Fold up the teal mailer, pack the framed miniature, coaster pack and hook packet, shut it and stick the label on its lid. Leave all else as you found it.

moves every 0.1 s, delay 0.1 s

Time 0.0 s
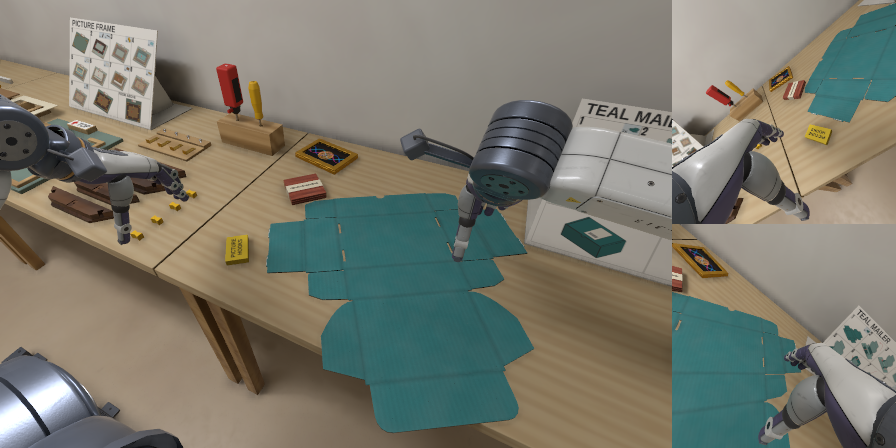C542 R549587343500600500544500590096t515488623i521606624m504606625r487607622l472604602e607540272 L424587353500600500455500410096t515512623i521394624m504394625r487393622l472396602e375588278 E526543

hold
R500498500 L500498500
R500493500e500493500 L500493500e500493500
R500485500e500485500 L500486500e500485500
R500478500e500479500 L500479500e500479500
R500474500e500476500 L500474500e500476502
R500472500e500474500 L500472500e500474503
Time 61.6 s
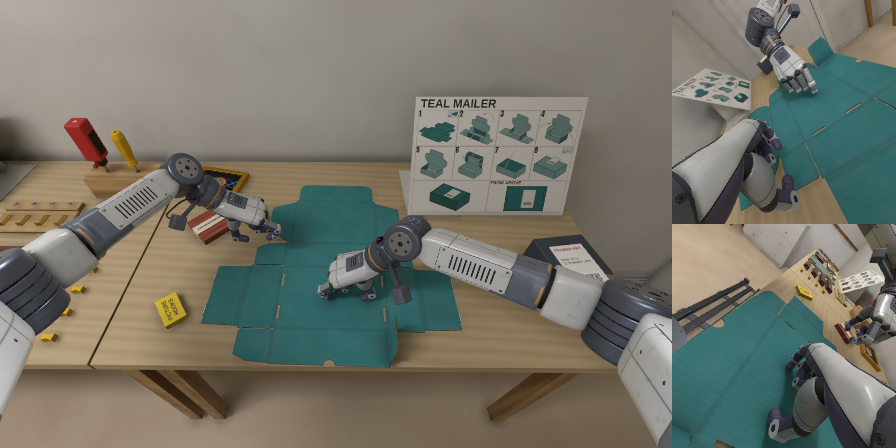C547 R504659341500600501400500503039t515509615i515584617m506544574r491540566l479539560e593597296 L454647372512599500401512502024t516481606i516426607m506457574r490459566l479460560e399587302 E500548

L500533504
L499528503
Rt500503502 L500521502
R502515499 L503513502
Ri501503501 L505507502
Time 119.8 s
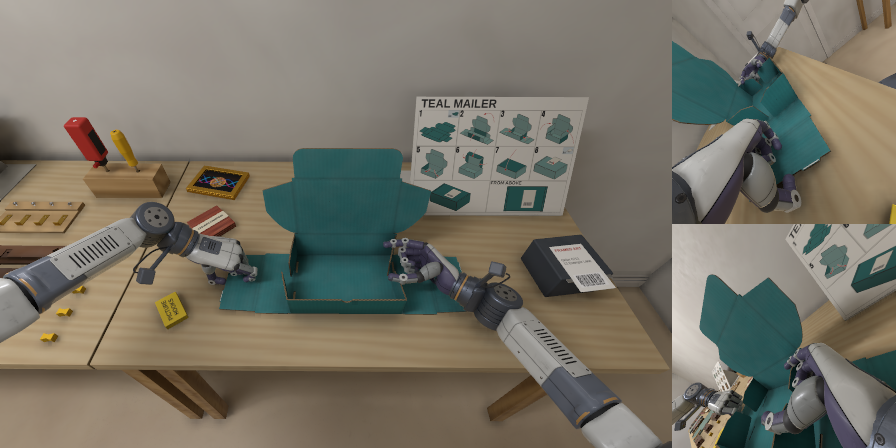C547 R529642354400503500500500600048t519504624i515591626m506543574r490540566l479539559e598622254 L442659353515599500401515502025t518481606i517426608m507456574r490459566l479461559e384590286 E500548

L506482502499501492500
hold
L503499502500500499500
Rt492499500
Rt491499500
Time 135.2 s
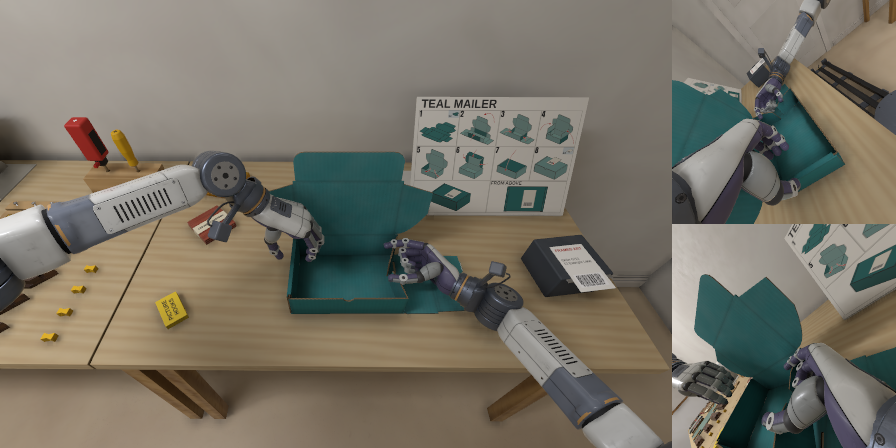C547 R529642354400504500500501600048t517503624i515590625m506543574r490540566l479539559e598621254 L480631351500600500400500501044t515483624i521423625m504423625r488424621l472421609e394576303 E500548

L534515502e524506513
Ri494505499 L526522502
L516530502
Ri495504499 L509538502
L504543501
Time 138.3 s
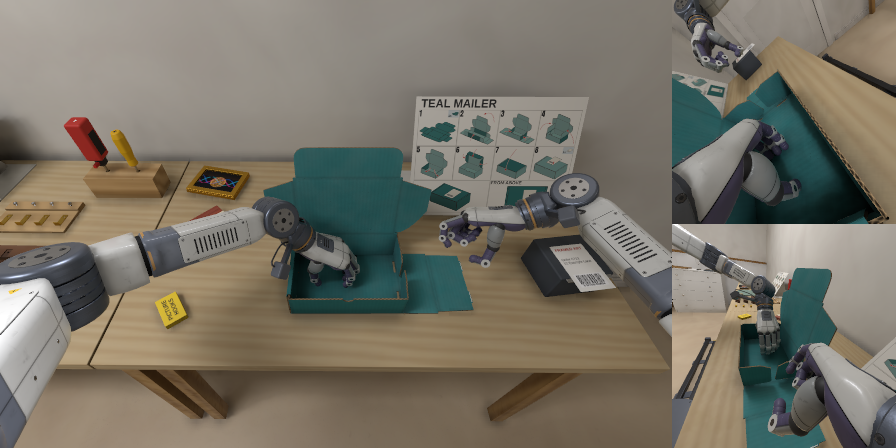C547 R561632349460585467416480550024t516520606i517575608m506543574r490540566l478538559e616594277 L497656351500600500400500500046t516484624i521423625m504423625r488424621l472421609e410589307 E500548

R514529501529473487500 Lt497495499
R514531502530473488500e503500495 Lt499493499i500502500m500501500
R512526502524479491500 Lt499489499i500505500m500502500
R507514502512489495500 Lt500484498i500507500m500504500
Lt500483497
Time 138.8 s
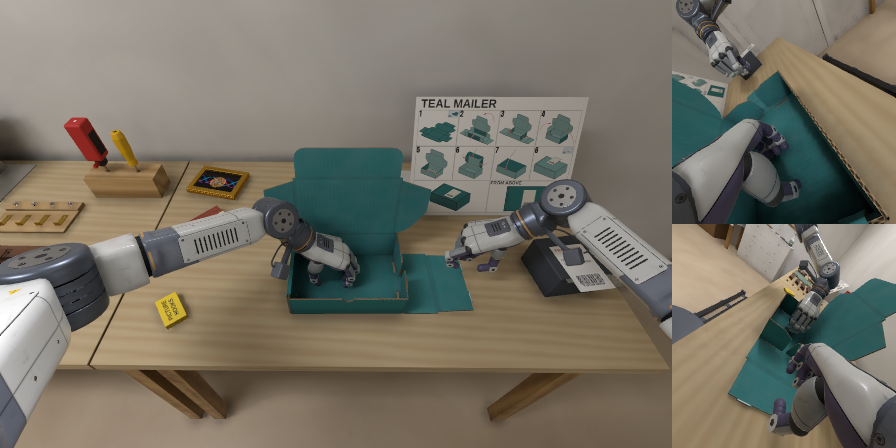C547 R569645350488599500401488502024t516520606i517575608m506543574r490540566l478538559e616594276 L497657351500600500400500500042t516482624i521423625m504425625r488424621l472421609e410589307 E500548

Lt500487498i500507499
Lt500499500i500504500m500499500
Lt499513503i500497501m500495501
R500501501500500500500 Lt499515502m500494501
R500508502 Lt499517502i500496501m500494501
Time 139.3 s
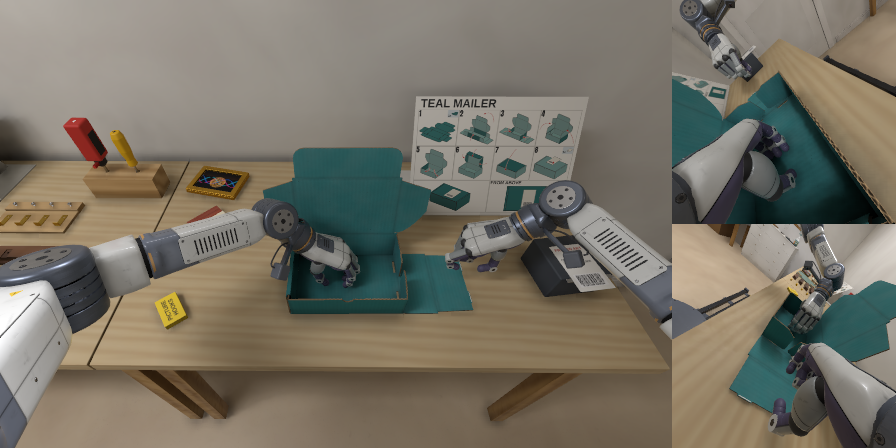C547 R568645350488599500401488501024t516520606i517575608m506543574r490540566l478538559e616593276 L497657351502600500400502501029t516470622i521426625m504426625r488424621l472421609e410589306 E500548

R500520503 Lt498518502m500495501
R499530503 Lt498517502
R499533503 Lt498517502i500496501
R500530503 Lt499516502
R500524502 Lt499515501
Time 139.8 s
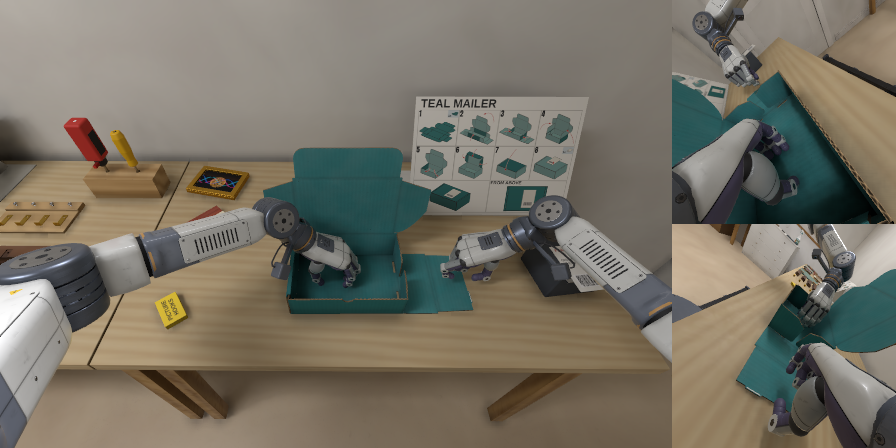C547 R568656351488599500401488501024t516520606i517575608m506543574r490540566l478538559e613597276 L497657351501600500400501501042t515481624i521425625m504422625r488424621l472421609e410589307 E500548

R498516502
R495508502 Li499496501
R493503502 Lm499499501
R492502501 Lt499506501m499500501
R493502501 Lt499504501
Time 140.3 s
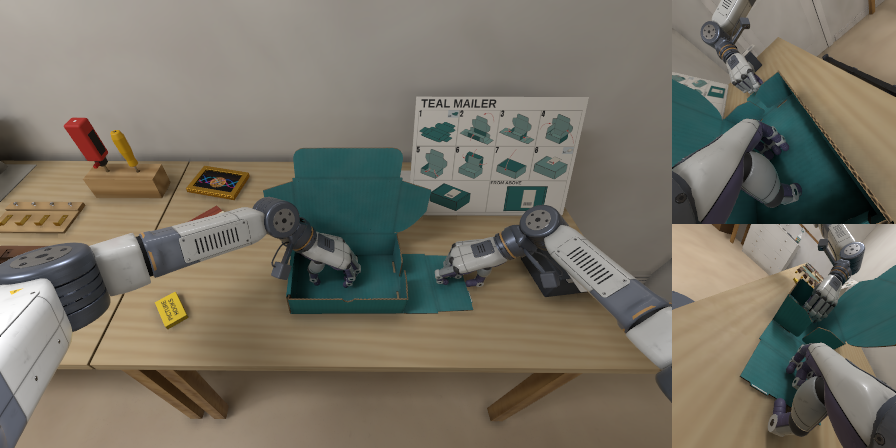C547 R567661351488599500401488501025t516519606i517575608m506543574r490540566l478538559e610600277 L497656351501600500400501501051t514489625i521424626m504422626r488424621l472421609e410589307 E500548

R491502501 Lt500502500
R491501501 Lt500501500i500495500m500501500
R492499501 Lt500498500
R493495501499499503500t500504498 Lt500496500i500494500
R494490501500499506500 Lt500495500
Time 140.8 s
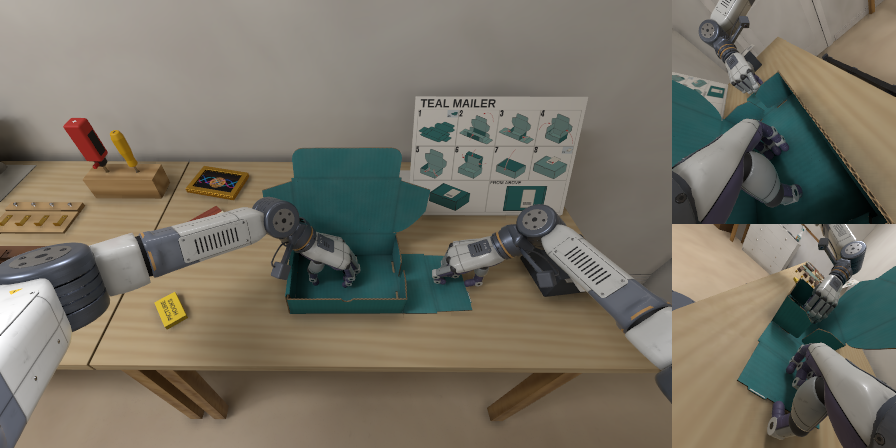C547 R565660351488599500401488501028t516516608i517575608m506543574r490540566l478538559e610600277 L497656351500600501400500501052t514490625i521425625m504423625r488424621l472421609e410589307 E500548

R494483502500499509500t500505497 Lt501493500
R494478501500500510500t501505497 Lt501491500i500495501
R494480502499500509500t501505497 Lt501490500m501499501
R495489501t500504498 Lt501490499
Lt501490499i501497500
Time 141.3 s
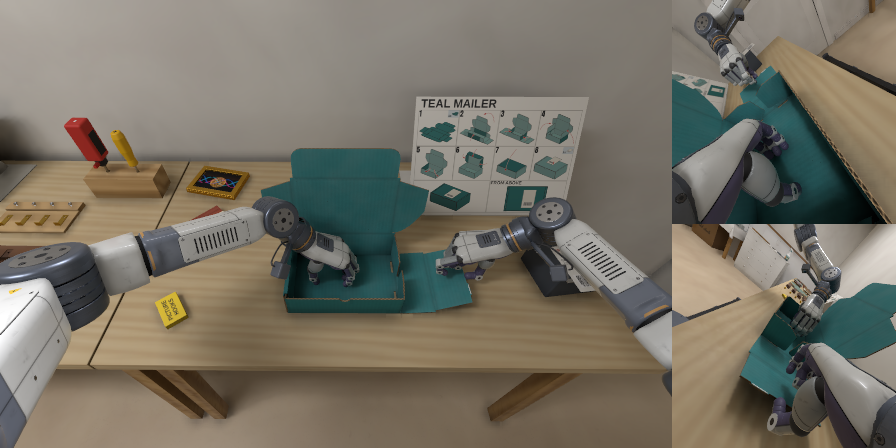C547 R563652351475597500403475501023t518520605i517575608m506543574r490540566l478538559e611599276 L496656352500600501400500501049t514487625i521422626m504424625r488424621l472421609e410589307 E500548

R498501502500500501500 Li501498500
Lt501491499m500499500
Rt500501500
R497498502500500501500 Li500499501
R491485501500500504500t499500500e504495500
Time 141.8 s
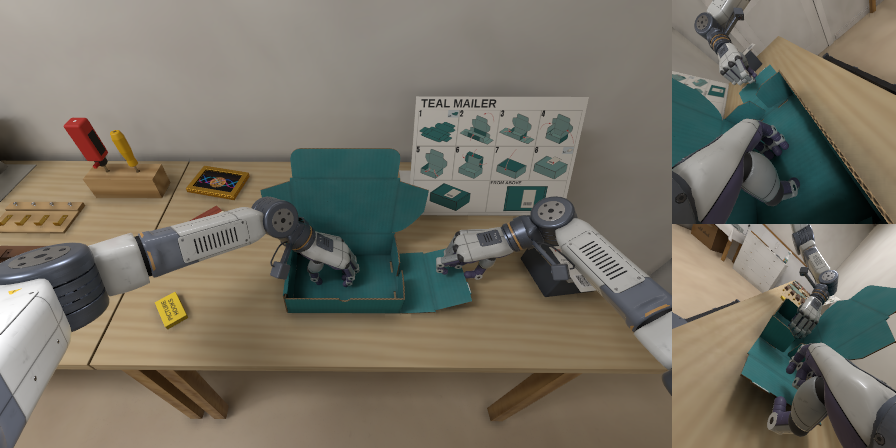C547 R563651351474597501403474501023t518521605i517575608m506543574r490540566l478538559e611599276 L496657351501600501400501500042t515481624i521422625m504424625r488424621l472421609e410589307 E500548

R484470501500500507500 Li500499501
R476462502500500509500t499500500 Lt501497501i500499501
R471464502499500508500
R465468502499500506500 Lt500499500
R461475502499499504500
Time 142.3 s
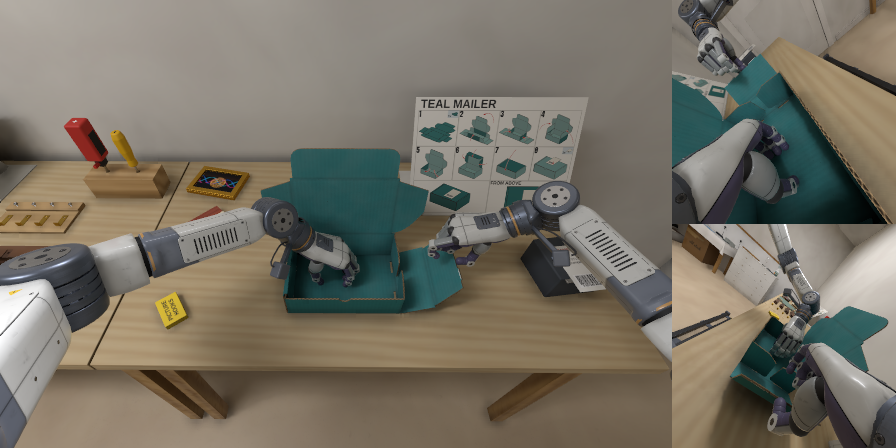C547 R554636351464593501407464501024t517520606i517575608m506543574r490540566l478538559e613598276 L497657352501600501400501500041t515479624i521423626m504423625r488424621l472421609e410589307 E500548

R459482502500499503500 Lt500501500i500499500
R460489502t500500501
R462495501t500499501 Lt500502501i501499500
R466499502e490504509 Lm500501500
R471502502500501501500e491504507 Lt500503501i501500500
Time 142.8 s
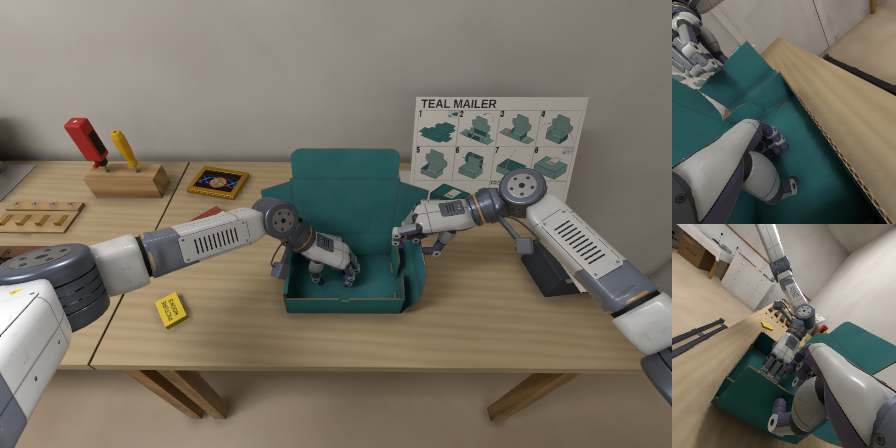C547 R534628351461592500408461500024t517519606i517575608m506543574r490540566l478538559e608600280 L497657351501600501400501500041t515479624i521423625m504423625r488424621l472421609e410589307 E500548

R476504502500501502500e491505505
R479507502t501500500 Lt500504501m499500500
R481510502 Lt500504501
R482514501 Lt500505501
R485519501t501500500
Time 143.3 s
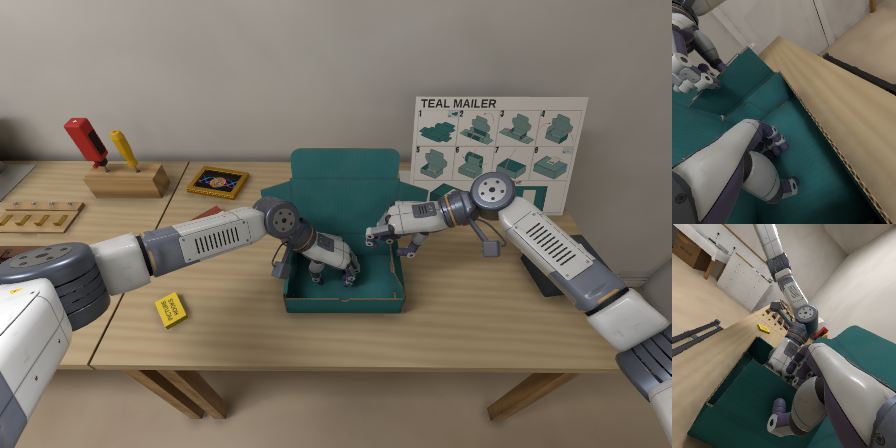C547 R521631351460591501409460501025t517519606i517575608m506544574r490540566l478538559e602603284 L497657352500600501400500500041t515480624i521424625m504424625r488424621l472421609e410589307 E500548

R489518502 Lt500506501
R494514502
R505500502t501499501 Lt500507501
R517487502t501498501 Li500499501
R533481502500500499500 Lt500508501m501500500
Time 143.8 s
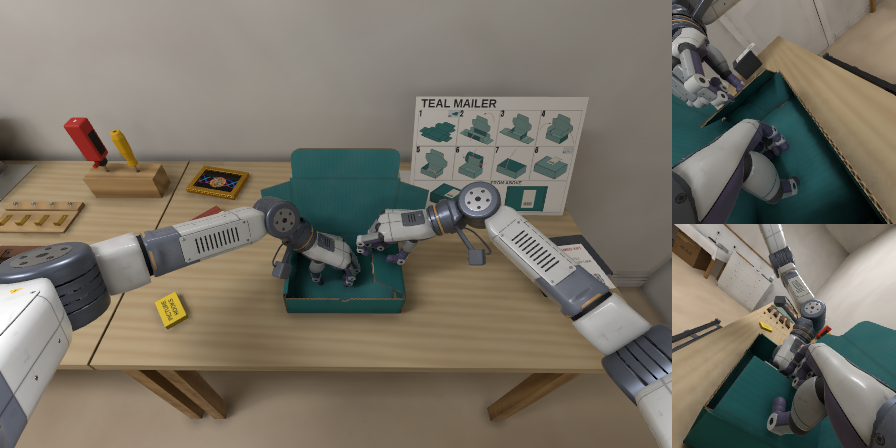C547 R520634351460591501409460501024t518520606i517575608m506543574r490540566l478538559e600604284 L497656351500600501400500500041t515480624i521424625m504424625r488424621l472421609e410589307 E500548

R544484502499500498500
R552488502499500498500t499500500 Lt500508500
R554491502499499498500t498501500e524482490
R557493502500499496500 Lt500509500
R556494502500500495500
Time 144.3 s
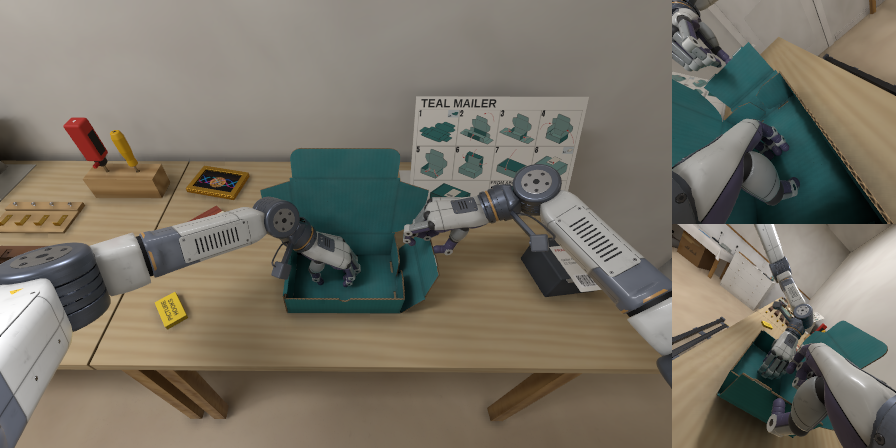C547 R544626351462593500407462501025t517519607i517575608m506543574r490540566l478538559e610597279 L497656351501600501400501500042t515482624i521425626m504424625r488424621l472421609e410589307 E500548

R554498501499500494500 Lt500509501i501497500
R551502501499500494500
R544504501500500494500 Li501496500
R538506500500500495500
R531506499499500495500 Lm499500500
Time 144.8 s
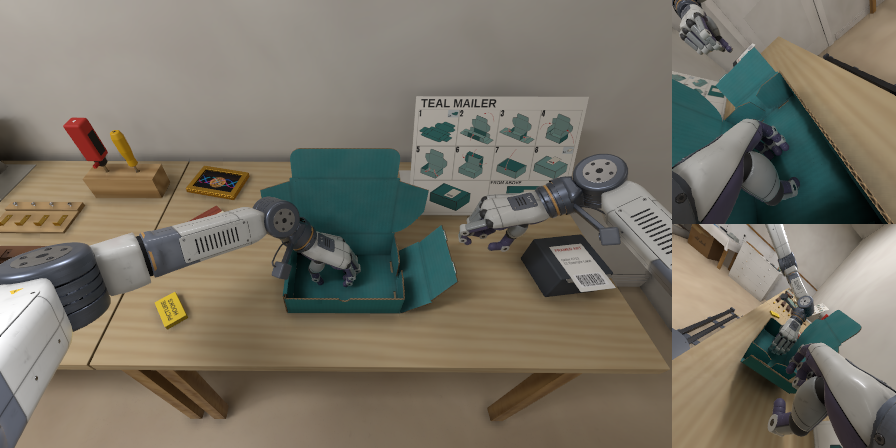C547 R569626350471596501404471501024t517519607i517575608m506543574r490540566l478538559e619590275 L497657351500600501400500500042t515481624i521425625m505424625r488424621l472421609e410589307 E500548

R527506500499500496500 Lt499510502
R517504501 Li500496501
Lt499511501
hold
Lt500511500
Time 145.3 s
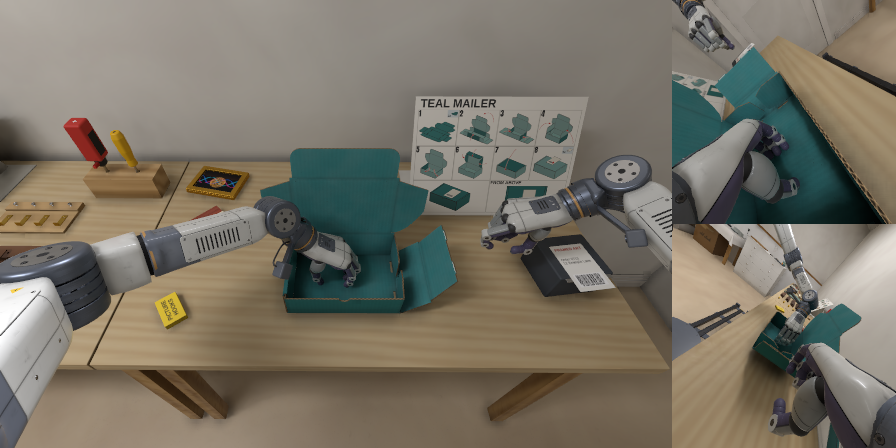C547 R579627349475597500403475501024t517519607i517575608m506543574r490540566l478538559e621588273 L497656351500600501400500500043t515481625i521423625m504424625r488424621l472421609e410589307 E500548

R499501502 Lt500511500
hold
Lt500512500i500498500
hold
R499501501 Lt501512501
hold
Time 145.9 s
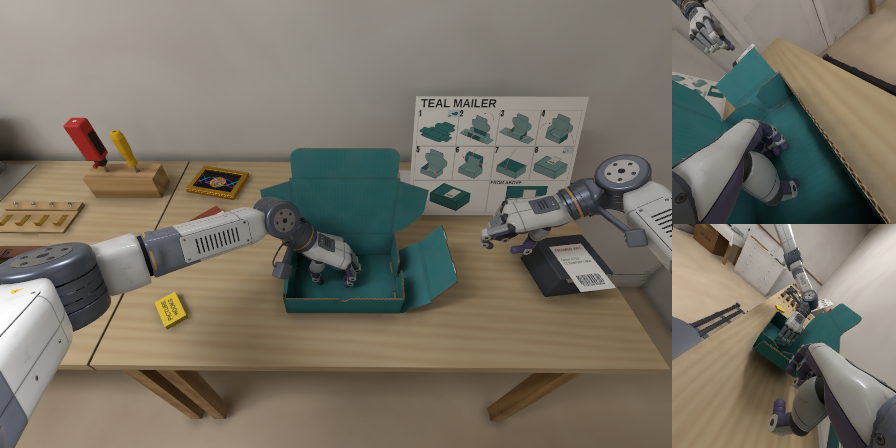C547 R579627349475597500403475501024t517519607i517575608m506543574r490540566l478538559e621588273 L497656351500600501400500501043t515482624i521423625m504424625r488424621l472421609e410589307 E500548

Li500498501
hold
hold
Rt500500501i500501502m500500501
Rt501495508i499507510m499501511r500500503l501500502 Li500499500
Rt503485515i501519516m498511532r499501525l502497512 Lt501506500
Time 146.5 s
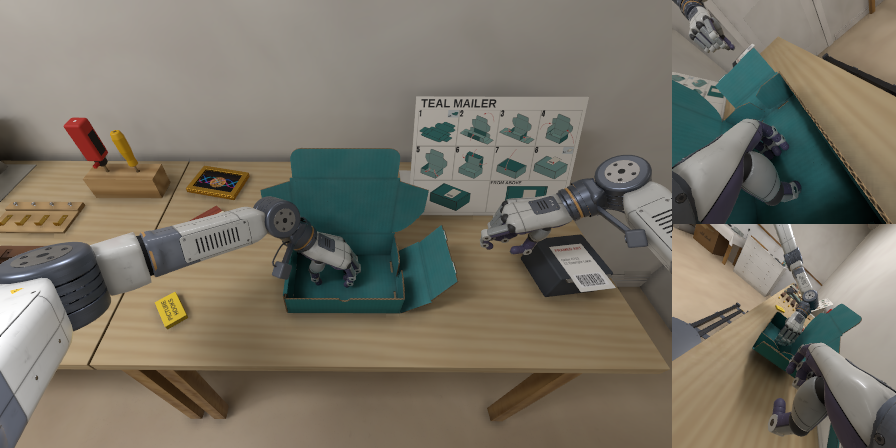C547 R579627349475597500403475501025t517519608i517576609m506543575r490540566l478538559e621588273 L497656351500600501400500501049t515487625i521423626m504424625r488424621l472421609e410589307 E500548

Rt498475515i502524513m498540546r497526550l499510538 Lt501504500
Rt498475508i504518506m499559536r495553550l494541546 Lt501502500
Rt499485501i504508501m500550516r498562526l490563528 Lt501500500
Rt499494499i503504499m500522501l495550505 Lt501499500i500501500
Rt499497499m500508499l499527493 Lt501497500
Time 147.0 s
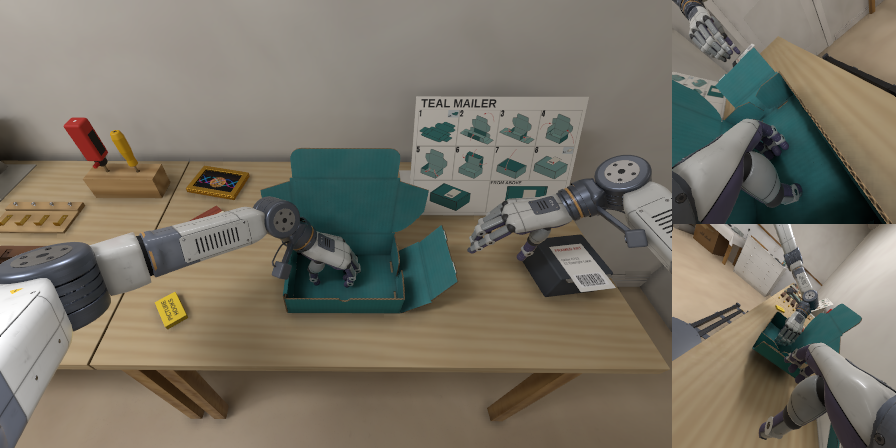C547 R579627349475597500403475501095t516490624i520603625m504598626r486588624l473576610e621588273 L497656351500600501400500501051t515489625i521422625m504424625r488424621l472421609e410589307 E500548

Rr501506499l501510495 Lt501496500
Rt499504501i500501500m500497501r501498500l500502499 Lt501495500
R496511502500500499500t499517501i500491499m500487500r500488500l500494503 Lt501494500i500503500
R492525501t500516501i500491500l500493504 Lt501493500m501500500
R485531500500500499500t500512500i500491499m500488500r500489500e495509499 Lt501492500
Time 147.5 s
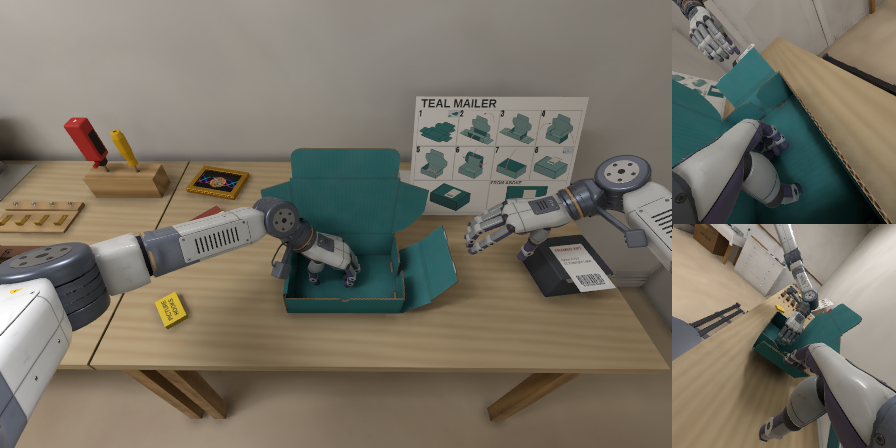C547 R579628349476597501403476501090t515494624i521598626m504599625r488600622l472601604e621588273 L497657351500600501400500501051t515489624i521421625m504424625r488424621l472421609e410589307 E500548

R479524500t500512500i500489500m500488500r500488500l500493503 Lt501491500i499504500
R471510501500500500500t500512500i500489500m500488500r500488500l500490503 Lt501490500i499505500
R465498501500500501500t500506500i500489500m500490500r500489500l501489502 Lt501489500i499506501
R462492502500500503500t500503500i500495500m500495500r500495500l500494500 Lt501488500
R462491502500500504500t500500499i500499500m499500500r500497500l500494500 Lt501488499i500507500
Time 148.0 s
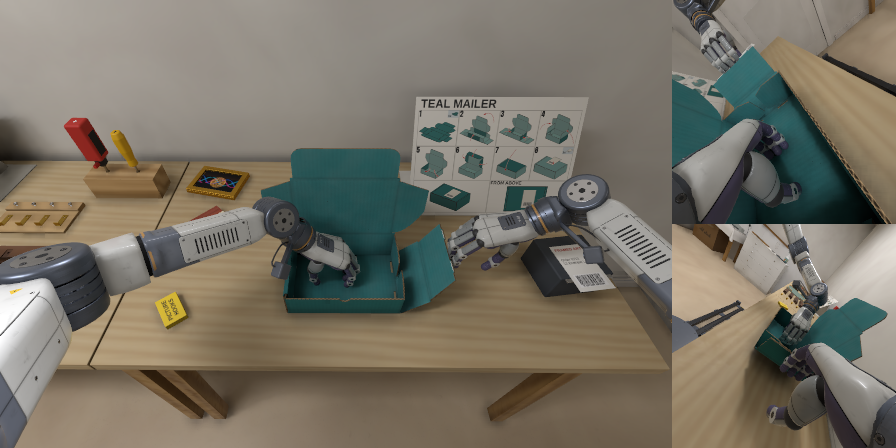C547 R567636349476597501403476501051t515514624i521580626m504580625r487581622l472586609e618593274 L497657351500600500400500501050t515487625i521421626m505424625r488424621l472421609e410589307 E500548

R463494502499500504500t501511499i500495500m500498500 Lt501489499
R465497503499500504500t501521497i500489499m500495499 Li500507499
R467500503500500505500t500499501i500499500m500499500
R468502502500500505500t499492501i500504500 Li500507499
R470505502500501505500m500503501e490509504
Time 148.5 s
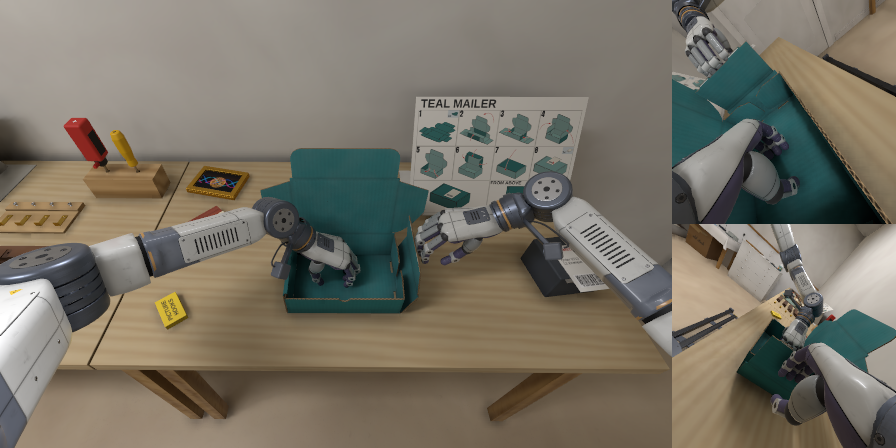C547 R548633349469595501405469501030t516527623i521571625m504575625r487578622l472580609e613597277 L497657351501600500400501501041t515480624i521422626m505424625r488424621l472421609e410589307 E500548

R470508502500500505500m500503501e489509504 Lt500497500i500508499
R473512502500500506500 Lt500498500
R475516502500500506500 Lt500499500
R479517502500500505500 Lt500500501
R482518502499500502500 Lt500501500
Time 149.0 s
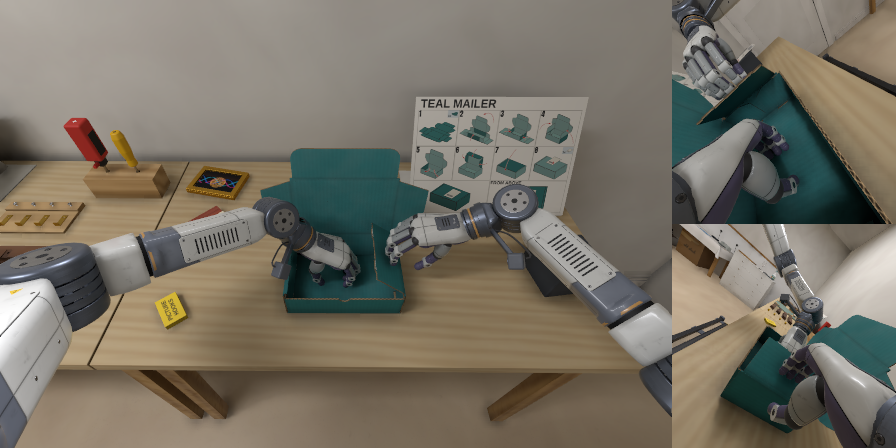C547 R534637349460592501408460501044t515517624i521575625m504577625r487578622l472580609e607603278 L497657351500600500400500500039t516478624i521424625m505424625r488424621l472421609e410589307 E500548

R486516502499500495500i500502500
R489513502500500488500 Lt499502501
R493510502500500484500m501502500 Lt499503501i500503500m499500500
R495510501500500482500
R497512502499500483500i500499500 Lt499505501i500502500
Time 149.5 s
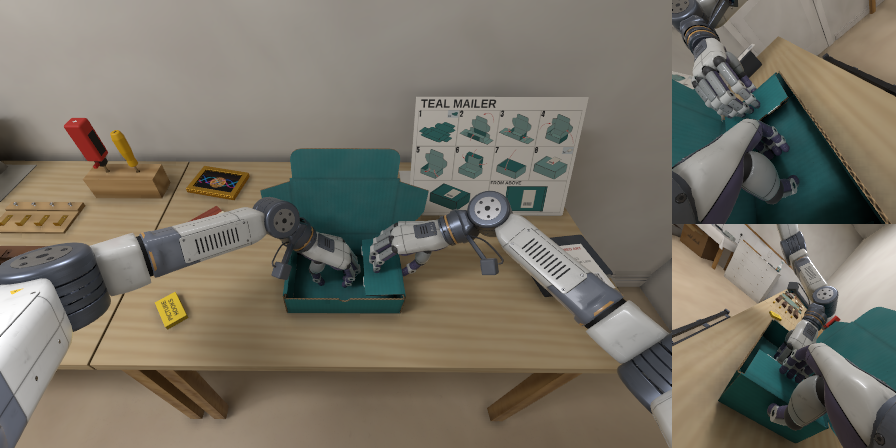C547 R528643350470596501404470501048t515515624i521578625m504578625r487578622l472580609e603603282 L497657351500600501400500500038t515479624i521427625m504424625r488424621l472421609e410589307 E500548

R498513502500500484500m500501500 L496514499i500501500
R498514502499500486500t501505500i500498500m499499500r500496500l500495500 Lt499506501i500500501
R498514502499500489500t501508499i500497500m499498500 Lt499507501
R498514502500500491500 Li500499500
R498515502500500492500t500507499i500497500m500498500r500498500l500498500 Lt499508501i500497500
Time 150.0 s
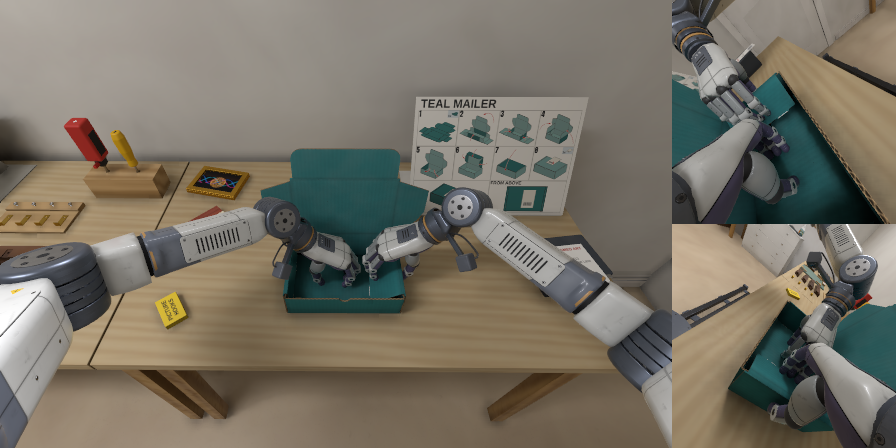C547 R528648350496600500400496501045t515517624i521576625m504579625r487575622l472576609e601600287 L497657351500600501400500500038t515479624i521428625m504424625r488424621l472421609e410589307 E500548

R498513502500500493500m500498500r500498500
R498512502499500494500t500504500i500499500m500499500 Lt499509501i500496501
R498509502500500496500t500503500 Li500495501
R499506501500500497500t500502500m500501500 Lt499510501
Rt500502500i500501500 Lt499511501i500494501
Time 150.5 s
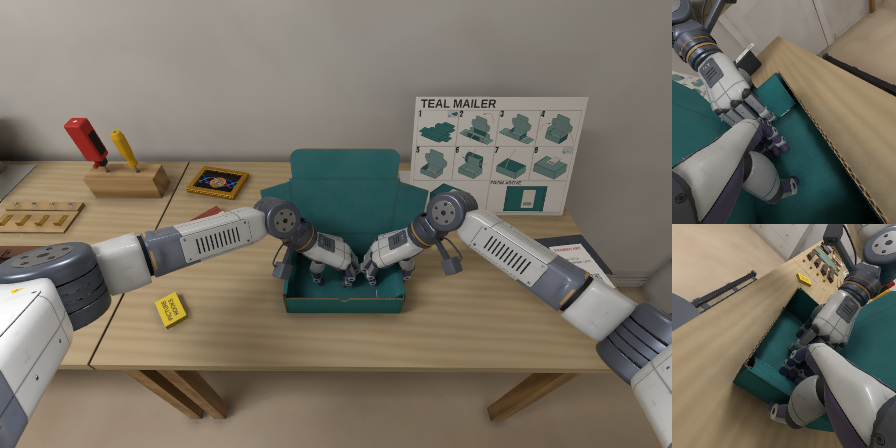C547 R528653350507600500400507501043t515518624i521575625m504577625r488573622l472575609e598600289 L497657351500600501400500500039t515479624i521427625m504424625r488424621l472421609e410589307 E500548

R499503502499500499500t500501500 Li500493501
R499503502 Lt499512501
Lt499513501i500492501m501499501
hold
R500502502t501506499i500498500 Lt499514501i500491501
R501502502t501517497i500492499m500497499r500498500 Lt498515500m501498500
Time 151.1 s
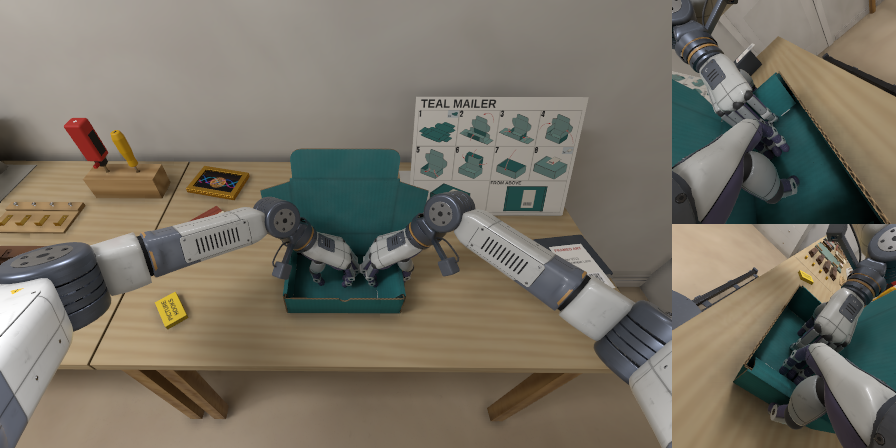C547 R528654350509600500400509501044t515517624i521576625m504577625r487573622l472574609e598600290 L497657351500600500400500500038t516479624i521426625m504425625r488424621l472421609e410589307 E500548

R503501502t502522495i500489498m500495499 Li500491500m500497500
R503501502t502522495i500489498m500494499r500497499l500498500 Lt498515500i500491500
R501500501500500500500t502521495i500490498m500495499r500496499l500497500 Li500490501
R500499501t502520495i500490498m500495500l500496500
R500498501t502520495i500490498m500495500l500496500 Lt500506501
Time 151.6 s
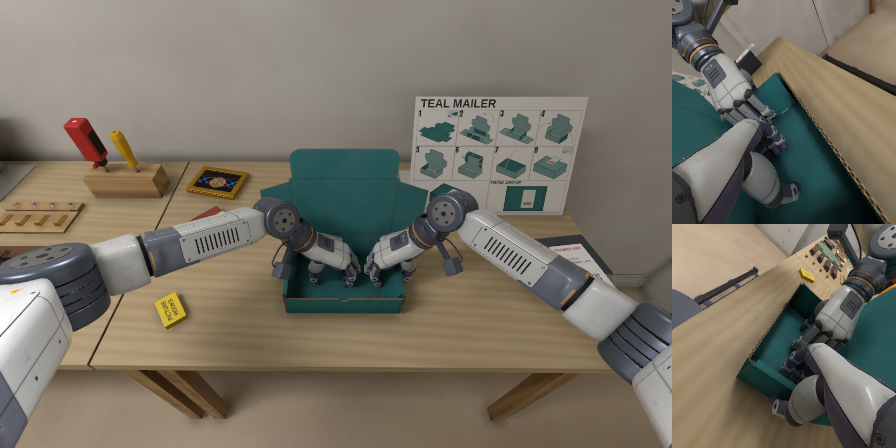C547 R529654350510600500400510502027t515527623i521568624m504571624r487569621l472573609e598600289 L497657351500600500400500501050t514488624i521423625m504423625r488424621l472421609e410589307 E500548

R500498502t502521494i500490498m500495500r500498500l500496500 Lt500503501i500494501m500499501
R500498502500499503500t502522493i499490498m500495499r500498500l500496500 Lt500500501
R500498502500499505500t503523492i499487497m500495499r500498500l500496500 Lt501499500m500501500
R501497502500500507500t503524491i499486496m500494499r500498500 Lt501498500i500495500
R501497502500500509500t503526490i500485495m500494498r500498500l501497500 Lt501497500i500496500
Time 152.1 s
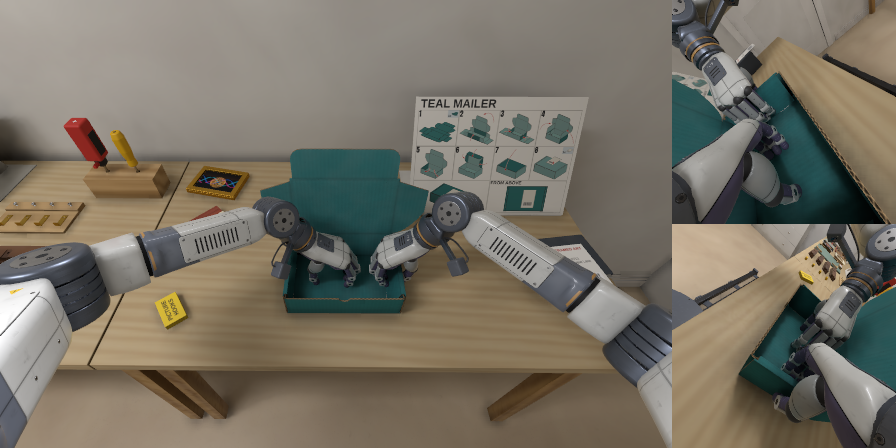C547 R531654349506600500400506501016t515533623i521563624m504564624r488566621l472566609e600600287 L497657351500600501400500501053t514490625i521422626m504422625r488424621l472421609e410589307 E500548

R501497502500500510500t503526489i500485495m500494498r500497500l501497500e507501494 Lt501495500
R500496502500500510500t503526489i499485495m501494498l500497500 Lt501494500i500497500
R500496502500500510500t503526489i499486495m501495499r500497499l500497500 Lt501492500i500498501m499502500
R499496502500500511500t504525489m500496500r500497499 Lt501491500
R500496502500500511500t504526488i500487495m500496499l500497500 Lt502490500i500499501
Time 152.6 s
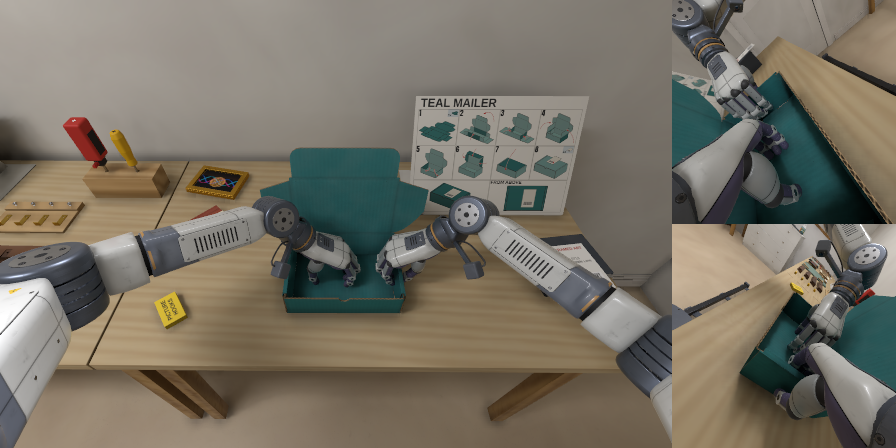C547 R532653349493600500400493501004t515538622i520557623m505558622r488562621l472562609e603601284 L497656351500600500400500501052t514490625i521421625m504423625r488424621l472421609e410589307 E500548

R499496502500499511500m500495498 Lt502489500
R499496502500500510500t504526488i499485495m500494498l500497499 Lt502488499m501499500
R500496502500500510500t504527488i499485494l501497499 Lt502487499i499501500
R500496502500500510500 Lt502486499i499502500
R500496503500500510500m500494497 Li499503500
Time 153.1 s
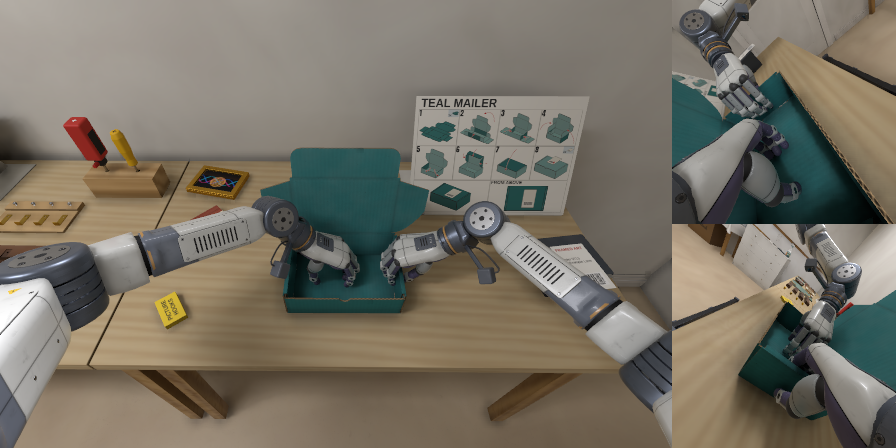C547 R533653349477597500403477501004t515538623i521557625m504558624r488560620l472560610e603604281 L497656351501600500400501501049t515486624i522420626m504424625r488424621l472421609e410589307 E500548

R500496502501500509500 Lt501489499
R500496502 Li499504500
R500496502500501504500
Lt501495500i499504500
R500497503500501502500 Li499504500
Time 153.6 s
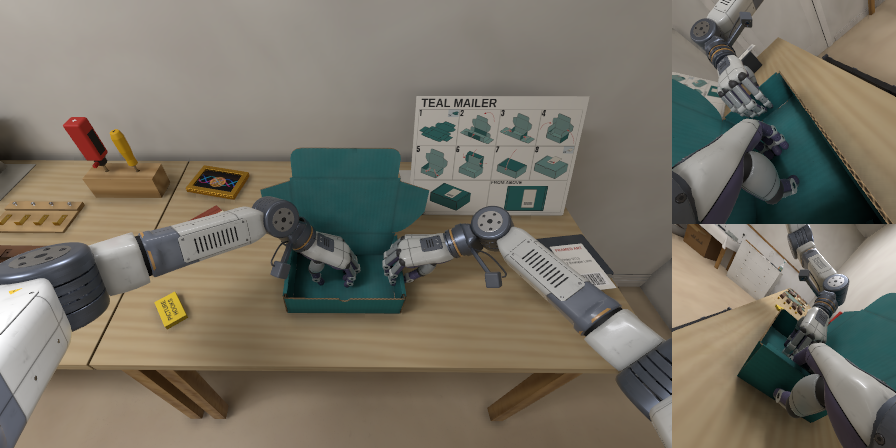C547 R533653349467595500405467500004t515538623i522557625m504558624r488560620l472562610e603606279 L497656351501600500400501501040t516478624i521421625m504424625r488424621l472421609e410589306 E500548

Lt500499500i499505500
R500497502 Lt500501500
Ri498486494m501493496r500499500l501496499 Lt500502500i500505500
R499498502500501497500 Lt500502501
R498499502500501490500 Lt500503501i500505500
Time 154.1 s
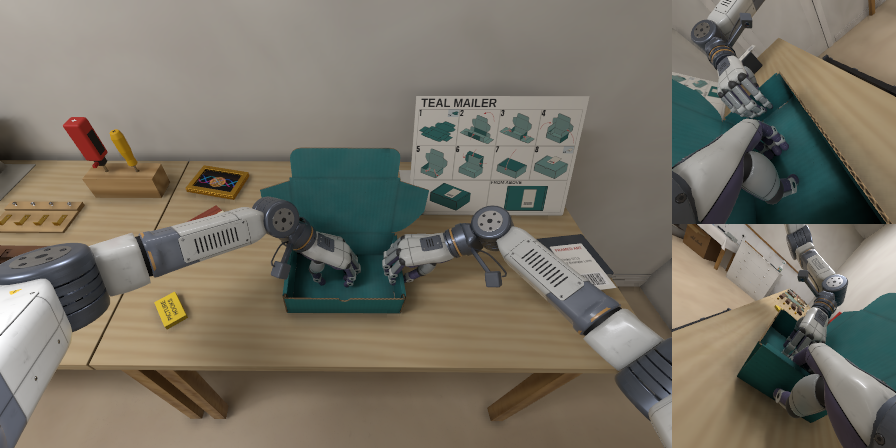C547 R533653349467594500406467500004t515538623i521557625m504558624r487560620l473562610e602606279 L497656351501600500400501501039t516478623i521423625m504424625r488424621l472421609e410589306 E500548

R497500502501501485500 Lt499504501
R496502501500501484500 Lt499505501
R496504501500501484500 Lt499505501
R496506502500500484500 Lt499506501
R496508502500500484500 Lt499507501
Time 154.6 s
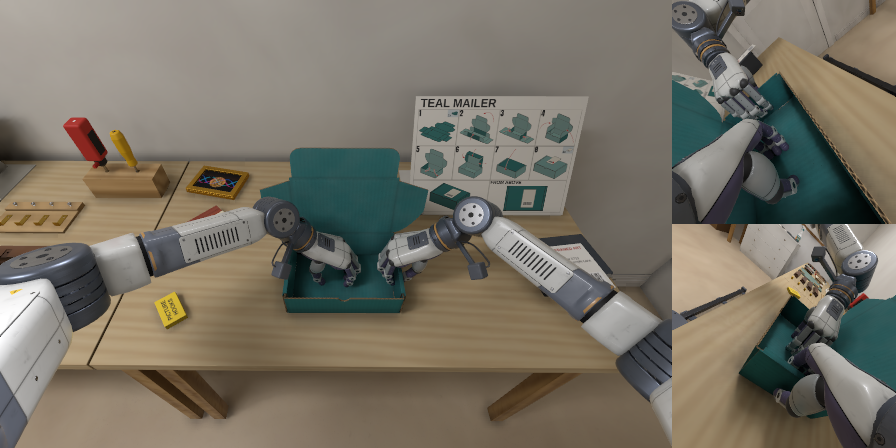C547 R532653350492600500400492501004t515538623i521557624m504557623r488559620l473559609e603602284 L497656351501600500400501500040t515479624i521424626m504424625r488424621l472421609e410589307 E500548

R496510501499500485500
R497508501499500488500 Lt499508501
R499504501
R499503501 Lt499509501
Lt499510501
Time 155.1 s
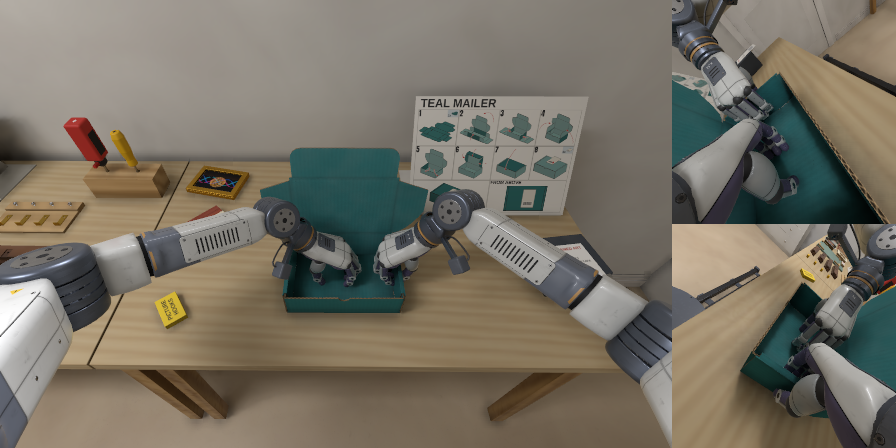C547 R532653350510600500400510501004t515538624i521556624m504557622r488559620l473558609e600599289 L497656351501600500400501500040t515479624i521425626m504424625r488424621l472421609e410589307 E500548

Lt499510501i501502499
Lt499511501
Li501502500
Rt502519492i499492497m500496498 Lt499512501i500499500
R500503501t500505499i500498500m500499500 Lt499513501i500498501
Rt500499500i500502500m500502500r500502500l500502500
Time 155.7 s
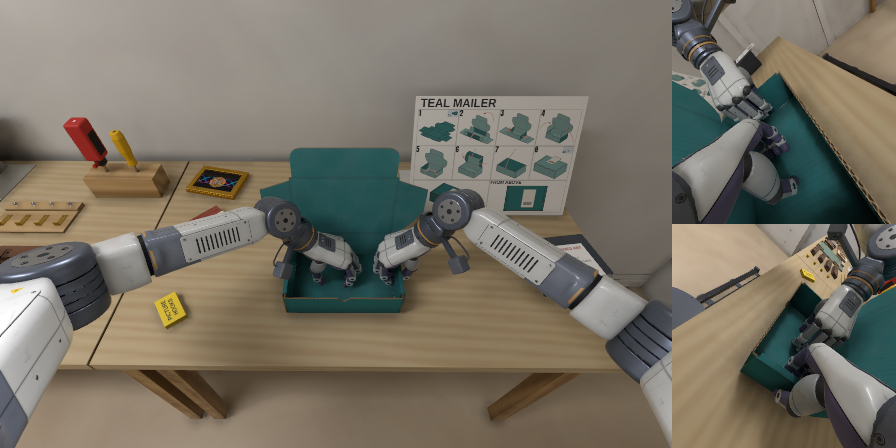C547 R532653350510600500400510501004t515537624i521556624m504557622r488559620l473558609e600599289 L497656351500600501400500500039t515479624i521427625m504423625r488424621l472421609e410589307 E500548

R500502501t500497500i500504500m500504500r500504500l500504500 Lt499514501i499497501m499500501
Rt500492499i500507500m500507500r500507500l500508500
Rt500478500i500520501m500516502r500517501l498517501 Li499496500
R500501502t500470500i500525502m500529503r500523502l498528500e502496501 Lm500501500
R500501502t500478500i500522500m500523502r500517502
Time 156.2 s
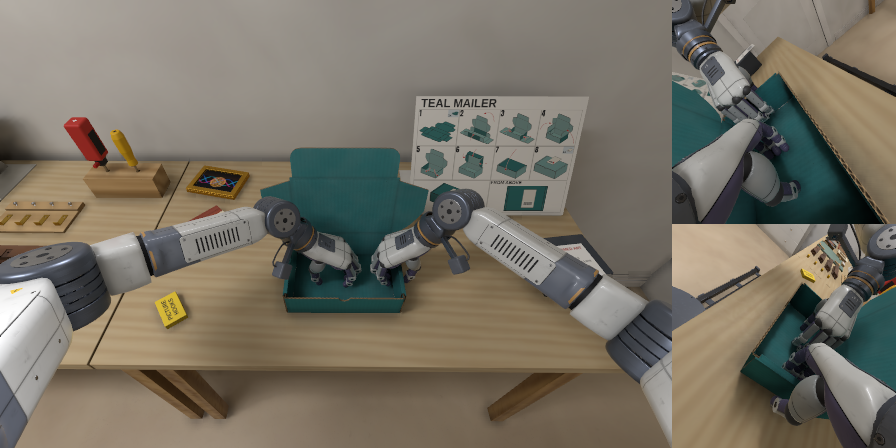C547 R532653350510599500401510501046t515515625i521577626m504576625r487578622l472578610e600598289 L497656351500600501400500501048t514487624i520424625m504423625r488424621l472421609e410589307 E500548

R501497502r500512500l501512498 Lt500506500
R501487501500500503500t500497500i500505499l501503499 Lt500504500
R502475502500500505500i500502500m500501500l501502500 Lt501502501i501497501
R502467502500500506500 Lt501501501m500502501
R502463502499500505500 Lt501500501
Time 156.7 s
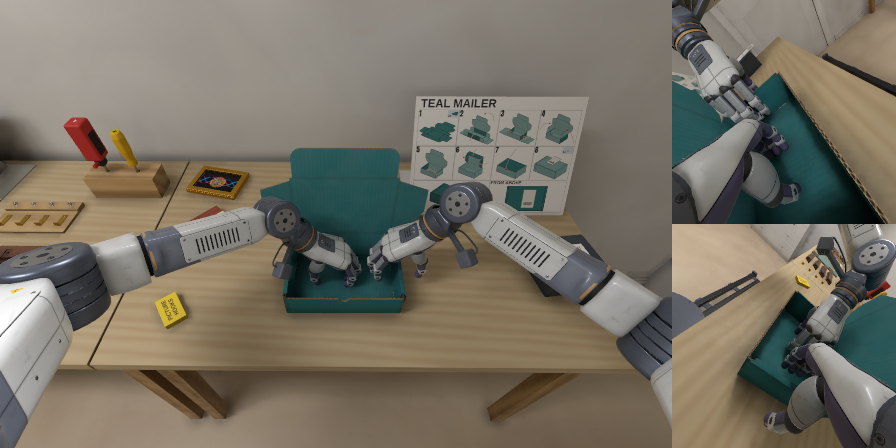C547 R532646350506600501400506501070t515504624i521589625m504589625r487589622l473592608e603597289 L497656351500600501400500501049t514488625i521424625m504423625r488424621l472421609e410589307 E500548

R502459503499500505500 Lt501500500
R506461505496504505500 Lt501499500
R517472509486515507500 Lt501498500m500502500
R528485513475525509500 Lt501497500
R534493516470531511500 Lt501496500
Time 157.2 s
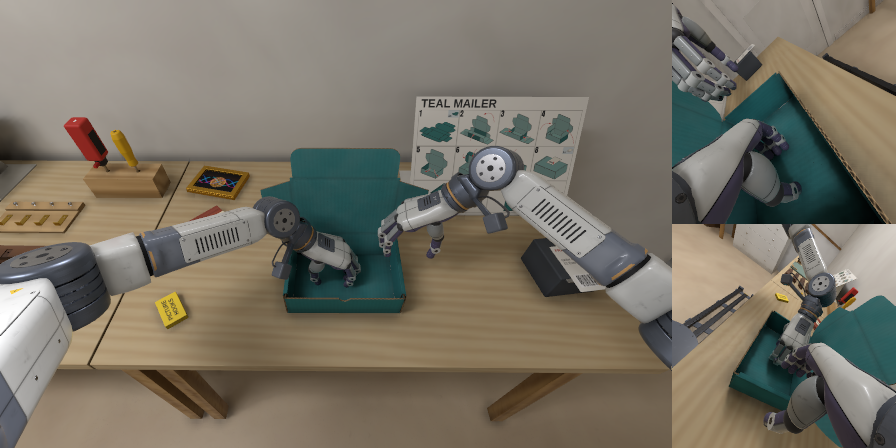C547 R537628351495599489401496514070t515504624i521589625m504589625r487589622l473590609e607591289 L497656351500600501400500501049t515487625i521423626m504423626r488424621l472421609e410589307 E500548

R533495515470532512500 Lt501496500i500499500
R530498515472531514500 Lt501495500
R526500515474530516500 Lt501494500
R521504517477530519500e506508486
R516506518479531521500e506511482 Lt501493499i499500500
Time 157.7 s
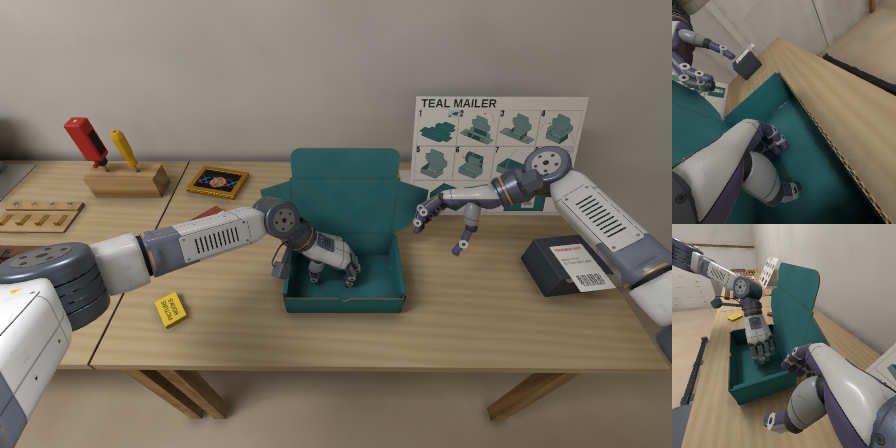C547 R550625356455578457425494566070t515504624i521589625m504589625r487589622l473590609e610592285 L497656351500600501400500501049t515487625i521422625m504423625r488424621l472421609e410589307 E500548

R512509519481532524500 Lt501492499
R507511518483532525500 Lt501491499i499501500
R503513517485532526500 Lm500503500
R496512514488528523500 Lt501490500
R482509508491519516500 Lt501489500
